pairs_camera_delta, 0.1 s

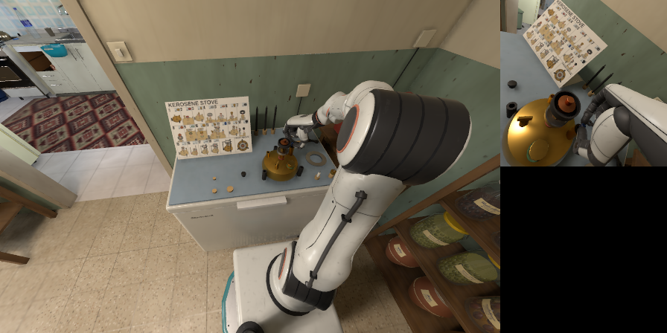R 209 -109 825, 0 64 76, -55 -64 54, 0, tips 25 49 155, 26 78 157, 9 63 92, -14 60 82, -31 59 74. Base. Head -8 50. Camera 708, 0 -64 -77

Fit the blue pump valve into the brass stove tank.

position x=+0 y=+1 z=+1 grip=-1 thumb thumb_x=+1 thumb_y=+4 thumb_z=-1 index index_x=+1 index_y=-3 index_z=-2 middle middle_x=+0 middle_y=-1 middle_z=+1 ring ring_x=+0 ring_y=+0 ring_z=+0 little little_x=+1 little_y=+0 little_z=+0 | base forward=+0 left=+0 turn_left=+0.0
